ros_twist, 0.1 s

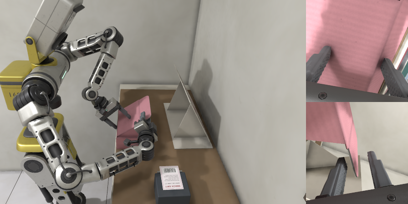R 470 -93 174, 5 100 3, -59 1 81, 35. L 359 -21 100, 68 -1 -74, -74 0 -68, 81. Base. Camera 391 -981 808, 10 85 -52, 99 -9 6

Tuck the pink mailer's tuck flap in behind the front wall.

right_twist: {linear: {x: 0.007, y: -0.002, z: -0.002}, angular: {x: 0.00, y: 0.04, z: 0.00}}
right_gripper: {position: 0.032}
left_twist: {linear: {x: 0.007, y: 0.002, z: 0.003}, angular: {x: 0.00, y: 0.01, z: -0.05}}
left_gripper: {position: 0.080}
cmd_vel: {linear: {x: 0.000, y: 0.000}, angular: {z: 0.00}}
